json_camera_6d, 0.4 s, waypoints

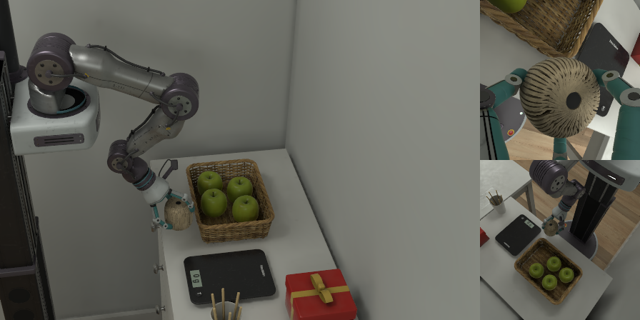R -162 139 1855, 58 65 50, 24 45 -86, 72, tips 0 -45 123, 37 21 123, -36 21 123. Camera 1332, 3 -81 -59
{"arm": {"position": [-0.162, 0.139, 1.855], "rotation": [0.780, -0.617, -0.103, 0.241, 0.448, -0.861], "gripper": 0.072, "thumb": [0.000, -0.045, 0.123], "index": [0.037, 0.021, 0.123], "middle": [-0.036, 0.021, 0.123]}}

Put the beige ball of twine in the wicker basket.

{"arm": {"position": [-0.094, 0.106, 1.872], "rotation": [0.880, -0.460, -0.122, 0.181, 0.560, -0.809], "gripper": 0.058, "thumb": [0.000, -0.034, 0.122], "index": [0.021, 0.012, 0.120], "middle": [-0.020, 0.011, 0.120]}}
